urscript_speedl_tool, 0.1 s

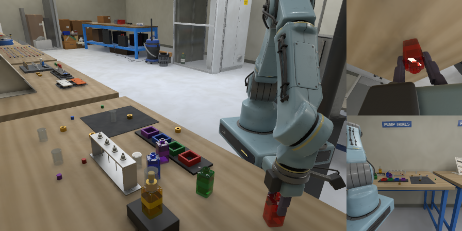R 241 391 407, -1 100 0, -9 0 100, 35. Base. Camera 448, 1 40 92, 100 -2 0

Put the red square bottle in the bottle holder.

speedl(in_tool([0.017, 0.027, -0.090, 0.00, 0.00, 0.00]), a=5)
rq_move(159)
set_base([0.000, 0.000, 0.00])
